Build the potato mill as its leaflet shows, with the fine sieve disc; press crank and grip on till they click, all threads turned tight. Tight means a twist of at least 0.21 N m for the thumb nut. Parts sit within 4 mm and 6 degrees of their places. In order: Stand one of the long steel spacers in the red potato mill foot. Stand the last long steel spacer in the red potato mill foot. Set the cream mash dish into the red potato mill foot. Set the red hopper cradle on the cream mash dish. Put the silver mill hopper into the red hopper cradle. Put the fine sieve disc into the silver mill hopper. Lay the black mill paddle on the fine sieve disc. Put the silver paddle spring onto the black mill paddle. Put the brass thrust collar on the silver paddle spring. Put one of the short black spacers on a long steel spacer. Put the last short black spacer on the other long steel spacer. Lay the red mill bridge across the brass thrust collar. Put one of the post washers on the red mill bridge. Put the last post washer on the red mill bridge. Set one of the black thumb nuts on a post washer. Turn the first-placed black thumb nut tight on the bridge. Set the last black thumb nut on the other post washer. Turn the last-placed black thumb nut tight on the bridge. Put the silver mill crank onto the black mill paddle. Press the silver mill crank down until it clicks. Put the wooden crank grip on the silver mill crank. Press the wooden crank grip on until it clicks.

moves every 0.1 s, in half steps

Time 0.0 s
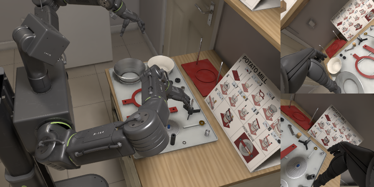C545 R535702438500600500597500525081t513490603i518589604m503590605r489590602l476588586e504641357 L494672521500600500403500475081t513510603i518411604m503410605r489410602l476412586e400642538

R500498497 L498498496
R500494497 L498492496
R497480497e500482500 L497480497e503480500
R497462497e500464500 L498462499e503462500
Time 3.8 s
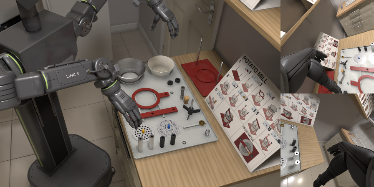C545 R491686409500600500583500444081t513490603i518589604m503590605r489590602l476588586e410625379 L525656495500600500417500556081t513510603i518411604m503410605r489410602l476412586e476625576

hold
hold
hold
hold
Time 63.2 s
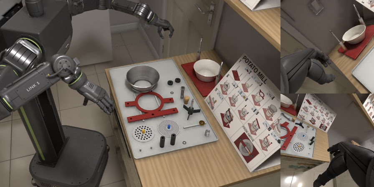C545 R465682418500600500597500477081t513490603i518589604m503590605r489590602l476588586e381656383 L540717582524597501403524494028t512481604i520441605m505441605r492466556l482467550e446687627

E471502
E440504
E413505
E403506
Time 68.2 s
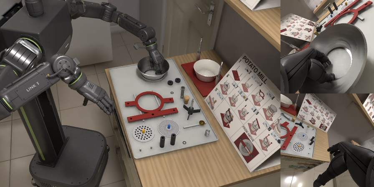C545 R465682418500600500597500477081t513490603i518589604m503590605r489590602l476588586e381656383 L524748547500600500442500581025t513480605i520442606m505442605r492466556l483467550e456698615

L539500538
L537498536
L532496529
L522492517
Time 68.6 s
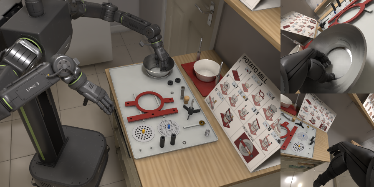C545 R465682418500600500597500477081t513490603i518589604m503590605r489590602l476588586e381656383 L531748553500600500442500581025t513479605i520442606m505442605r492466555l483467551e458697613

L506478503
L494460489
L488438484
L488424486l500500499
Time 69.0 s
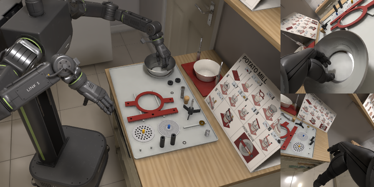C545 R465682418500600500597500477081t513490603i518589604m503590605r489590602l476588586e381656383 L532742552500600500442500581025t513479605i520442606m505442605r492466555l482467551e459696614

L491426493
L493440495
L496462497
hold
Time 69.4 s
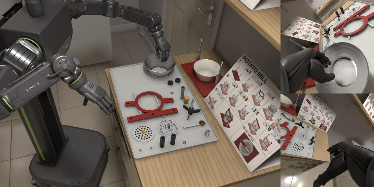C545 R465682418500600500597500477081t513490603i518589604m503590605r489590602l476588586e381656383 L531731551500600500442500581025t513479605i520442606m505442605r492466555l482467550e460692615

hold
hold
L490488482498504500500
L483478461498508500500
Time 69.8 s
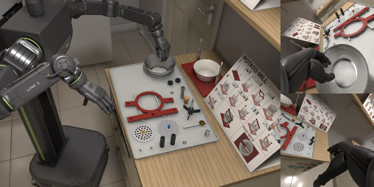C545 R465682418500600500597500477081t513490603i518589604m503590605r489590602l476588586e381656383 L530729549500600500443500582025t513479605i520442606m505442605r492466555l482467550e460692615

L472474427498520498500
L464480402498530498500
L458490385498538500500
L456498383498544500500
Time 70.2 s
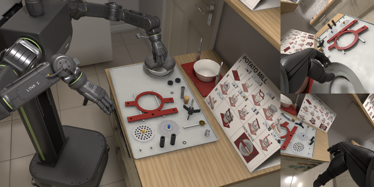C545 R465682418500600500597500477081t513490603i518589604m503590605r489590602l476588586e381656383 L524726531500600499459501591025t513479605i520442606m505442605r492466555l482467550e465695609

L454508382496546499500
L456518385496546499500e538524431
L457532391496542499500
L462546402496536499500
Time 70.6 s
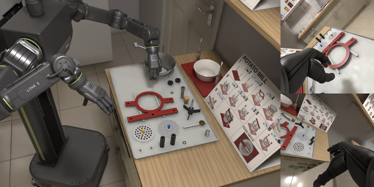C545 R465682418500600500597500477081t513490603i518589604m503590605r489590602l476588586e381657383 L516730511500600497486503599025t513479605i520442606m505442605r492466555l482467550e472699596

L474552430498526500500
L483550461498514500500
L492532485
L496514497
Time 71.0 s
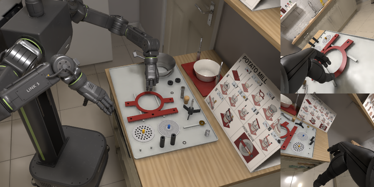C545 R465682418500600500597500477081t513490603i518589604m503590605r489590602l476588586e381657383 L513738503500600497495503600025t513479605i520442606m505442605r492466555l482467550e473704589

hold
hold
hold
L498512502500502498500
L497528504
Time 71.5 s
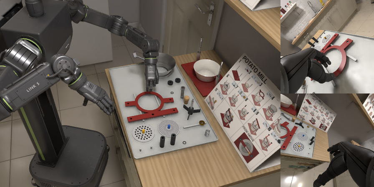C545 R465682418500600500597500477081t513490603i518589604m503590605r489590602l476588586e381657383 L513740503500600497495503600025t513479605i520442606m505442605r492466555l482467550e472704589

L497538504
L499540504
L500534502
L498526502
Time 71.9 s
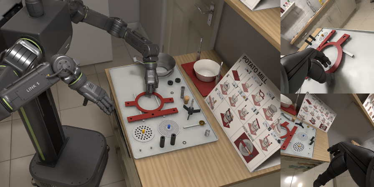C545 R465682418500600500597500477081t513490603i518589604m503590605r489590602l476588586e381657383 L513747503500600496496504600025t513479605i520442606m505442605r492466555l482467550e471707588

L498514502
hold
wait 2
Lt500497500i500504500m500503500
L500500502t500494500i500506500m500505500
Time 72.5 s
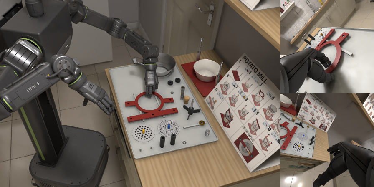C545 R465682418500600500597500477081t513490603i518589604m503590605r489590602l476588586e381657383 L513748503501600497496503600023t513479605i520443606m505442605r492466555l482467550e470707588

Li500506500m500505500
Lt500495500i500506500m500505500
Lt500495500i500505500m500505500
Lt500496499i500503499m500502499
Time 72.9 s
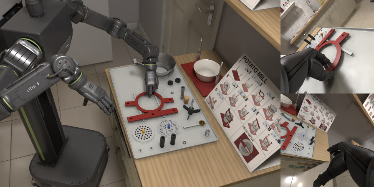C545 R465682418500600500597500477081t513490603i518589604m503590605r489590602l476588586e381657383 L513748504501600497496503600012t513474605i520449606m505448606r492466555l482467550e470707588

Lt501488496i499506498m500504498r500500499l500500499
L498500502t502480492i498509496m500507496r500500497l500500498
Lt502479492i498510496m499508496
Lt502479492i498512496m499510496l501500498
Lt502480492r500500498l501499498
L498496500r500500498
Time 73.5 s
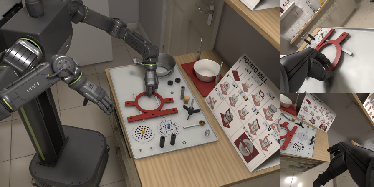C545 R465682418500600500597500477081t513490603i518589604m503590605r489590602l476588586e381657383 L513748504501600497496504600009t513472604i520450606m505449605r492467552l483467547e470707588

L498486502r500500498l500500498
L500472502500498500500
L505454505500496500500r500500498l500500498
L513440508500492500500
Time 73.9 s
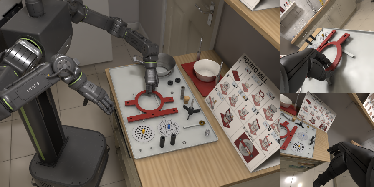C545 R465682418500600500597500477081t513490603i518589604m503590605r489590602l476588586e381657383 L513744504501600497495503600009t512471604i520450606m505449606r492467550l482467545e471706588

L526428514498480500500
L537424522496466497500
L545428525496458497500i498512495m500511494r500499499l500499499
L547436527496454497500
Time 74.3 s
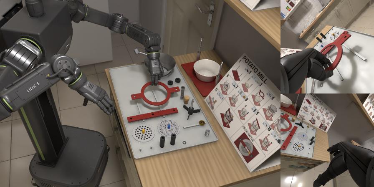C545 R465682418500600500597500477081t513490603i518589604m503590605r489590602l476588586e381657383 L520732507502600496477505597009t512471604i520450606m505449606r492466549l482466544e473702591

L547444525496454497500
L547450525497454495500
L547452525499454496500t503481492r499499499l500499499
L545456525499454496500
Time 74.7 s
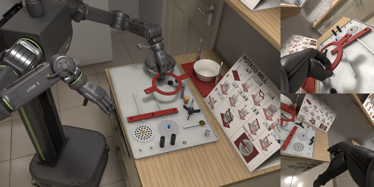C545 R465682418500600500597500477081t513490603i518589604m503590605r489590602l476588586e381657383 L529722511505600495450507587009t512471604i520450606m507449605r492465548l482465543e474698592

L545458525497454495500
L545458525497454495500
L543460524497454495500
L543462524499454496500e515474494
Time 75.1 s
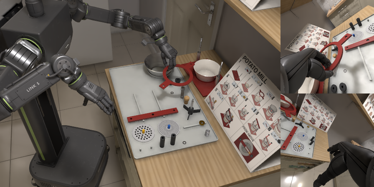C545 R465682418500600500597500477081t513490603i518589604m503590605r489590602l476588586e381657383 L537715515508600496428509568009t512471604i520450606m507449605r491465547l482465543e476696591

L543464522499454496500e520458499
L545464525499454496500t504480493m498511495r500499500e522448501
L547466525497454495500e522446499
L547464525497454495500e523444495
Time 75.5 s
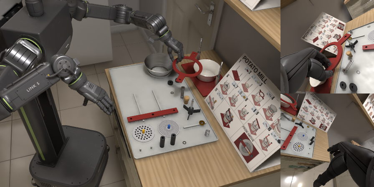C545 R465682418500600500597500477081t513490603i518589604m503590605r489590602l476588586e381656383 L546709519511599497411511545009t513471604i520450606m506449605r491464547l482465543e480688591

L549466525497454495500e524444489
L551466528499454496500e522442487
L553466528499454496500e523440479
L556466530497454495500e522442475
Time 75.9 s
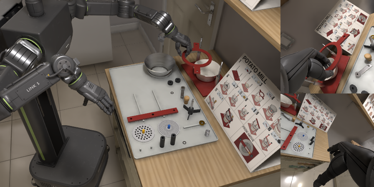C545 R465682418500600500597500477081t513490603i518589604m503590605r489590602l476588586e381657383 L556703523513599500402513517009t513471604i520450606m505449605r491464547l482465543e484677589

L560468531497452495500e521442467
L564472533499454496500e520442460
L568478536499456496500e521446451
L568490536499462496500e518462448
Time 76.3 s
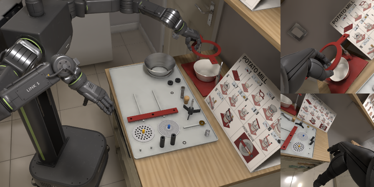C545 R465682418500600500597500477081t513490603i518589604m503590605r489590602l476588586e381657383 L568698529515599502402515488009t513471604i520450606m505449605r491464547l482465543e487667582

L553506528498474498500
L534522519500486498500
L515522510
hold
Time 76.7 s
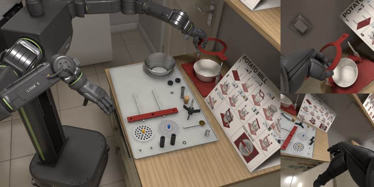C545 R465682418500600500597500477081t513490603i518589604m503590605r489590602l476588586e381657383 L576701533515599504404516476009t513471604i520450606m505449605r491464547l482465543e489665576

hold
L498498502
L498498502
Lt502481493
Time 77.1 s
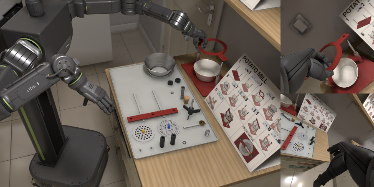C545 R465682418500600500597500477081t513490603i518589604m503590605r489590602l476588586e381657383 L576701533516599504404516476009t513471604i520450606m505449605r491464547l482465543e489666576

L498504502502502500500t502483494i498511496m499509496
L498508502504504503500t501484494i499510496m499508496
Lt501485494
Lt501486495i499510497
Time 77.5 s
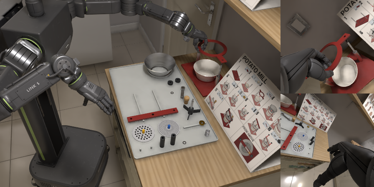C545 R465682418500600500597500477081t513490603i518589604m503590605r489590602l476588586e381657383 L576703533514599505404515478010t513472604i521450605m505449605r491464547l482465543e489666576

L497498504500502500500i498509497m500507496
hold
Lt502486496m500507497
L498498502
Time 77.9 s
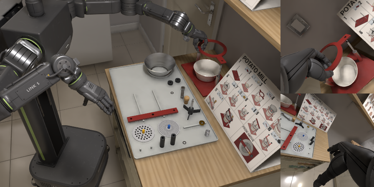C545 R465682418500600500597500477081t513490603i518589604m503590605r489590602l476588586e381657383 L576703533514599505403515479010t513472604i520450606m505449605r491464547l482465543e489666576

L498500502496496497500t502487496
L498504502495494493500
L497508504
L498508502
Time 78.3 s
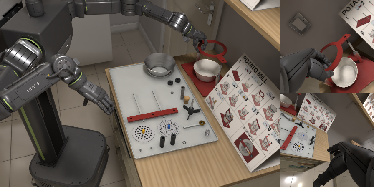C545 R465682418500600500597500477081t513490603i518589604m503590605r489590602l476588586e381657383 L576704533517599503404517476010t513472604i520450606m505449605r491464547l482465543e489667577

L498510502
L498510500
L498510502
L498510502
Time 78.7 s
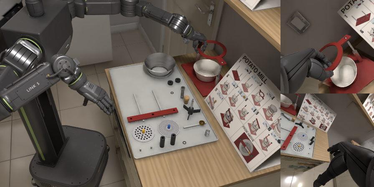C545 R465682418500600500597500477081t513490603i518589604m503590605r489590602l476588586e381657383 L576706533517599503404517476010t513472604i520450606m505449605r491464547l482465543e489668577

hold
hold
hold
L498492502
L498484502
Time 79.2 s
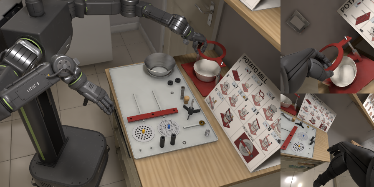C545 R465682418500600500597500477081t513490603i518589604m503590605r489590602l476588586e381657383 L576707533517599503404517476010t513472604i520450606m505449605r491464547l482465543e489669577

L498480502
L498480502
hold
hold
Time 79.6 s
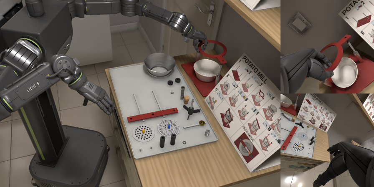C545 R465682418500600500597500477081t513490603i518589604m503590605r489590602l476588586e381657383 L576704533517599503404517476010t513472604i520450606m505449605r491464547l482465543e489667577

hold
hold
L500498502498498498500
L500500502496498497500
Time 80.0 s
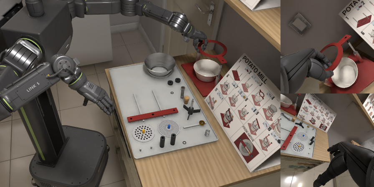C545 R465682418500600500597500477081t513490603i518589604m503590605r489590602l476588586e381657383 L577704533517599503404517476010t513472604i520450606m505449605r491464547l482465543e489667577

L497500504
L495500505
L493500503
L492500501
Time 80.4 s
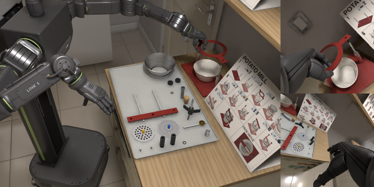C545 R465682418500600500597500477081t513490603i518589604m503590605r489590602l476588586e381657383 L576704533518598502405517475010t513472604i520450606m505449605r491464547l482465543e489668578

L494500497
L499498496
L502498498
L504498501
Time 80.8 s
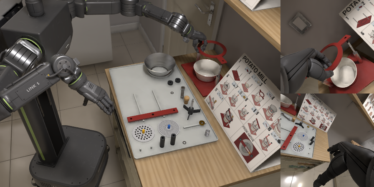C545 R465682418500600500597500477081t513490603i518589604m503590605r489590602l476588586e381657383 L576704533517598502405517475010t513472605i520450606m505449605r491464547l482465543e489668577

L501500504
L499500506
L495504505
L495506503
